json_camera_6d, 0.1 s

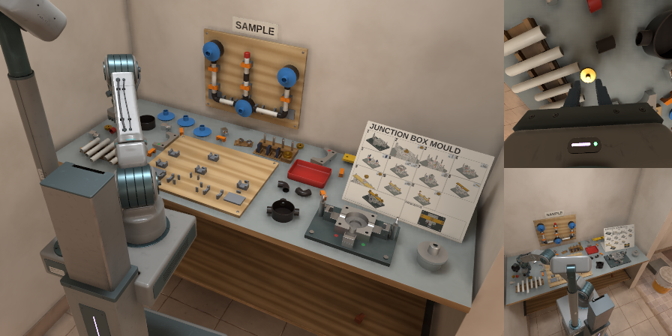R -525 -149 1804, -4 81 58, 64 -42 64, 28. Base. Camera 1868, 4 -81 -58
{"arm": {"position": [-0.525, -0.149, 1.804], "rotation": [-0.766, -0.395, 0.508, 0.642, -0.425, 0.638], "gripper": 0.028}, "base": [0.000, 0.000, 0.000]}

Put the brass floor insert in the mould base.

{"arm": {"position": [-0.526, -0.129, 1.818], "rotation": [-0.766, -0.395, 0.508, 0.642, -0.425, 0.638], "gripper": 0.029}, "base": [0.000, 0.000, 0.000]}
